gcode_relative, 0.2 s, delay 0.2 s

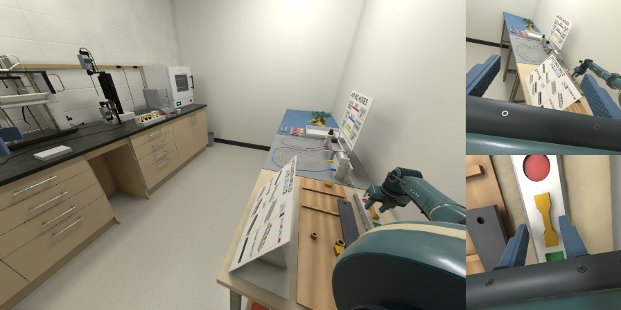R 249 -808 70, 16 -20 -97, -75 -66 1, 42. L 412 139 518, 34 -94 -7, -93 -35 13, 110. Base. Camera 110 -42 598, 78 -40 -49, -46 -89 0

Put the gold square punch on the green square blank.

T1 G91 G1 X-4.0 Y33.8 Z4.8 A-1.3 B-1.2 C0.8 S41.5
